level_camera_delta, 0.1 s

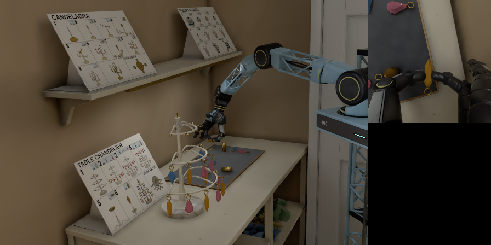R 115 727 2317, -30 94 -17, -71 -10 70, 10, tips 0 -20 157, 30 98 175, 0 13 160, -30 97 175. Base. Camera 788, -1 26 97, 100 5 0

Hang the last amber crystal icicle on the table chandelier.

R501478454504479496490t500503499i500501499m500496498r500502499 B500500500
